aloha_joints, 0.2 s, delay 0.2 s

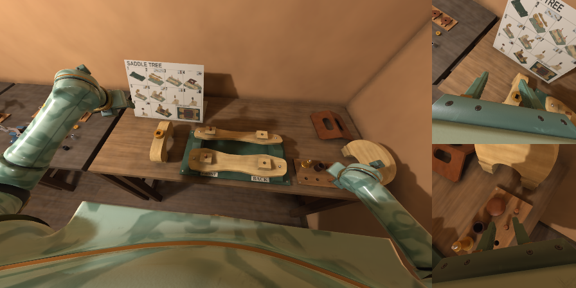R joints -12 46 -7 110 34 -85 -85, 368 -478 73, 40 -41 -82, -71 -70 0, 36. L joints 17 52 -9 123 67 -111 -95, 465 404 273, 58 23 -78, 37 -93 0, 66. Torso joints 486. Base. Camera 96 8 650, 54 6 -84, 11 -99 0
[0.296, 0.909, -0.163, 2.139, 1.168, -1.945, -1.663, 0.60, -0.213, 0.806, -0.114, 1.911, 0.588, -1.481, -1.484, 0.33, 0.486, 0.000, 0.000, 0.000]

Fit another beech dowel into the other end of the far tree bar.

[0.296, 0.909, -0.163, 2.139, 1.168, -1.944, -1.663, 0.60, -0.191, 0.780, -0.174, 1.812, 0.504, -1.370, -1.505, 0.33, 0.486, 0.000, 0.000, 0.000]
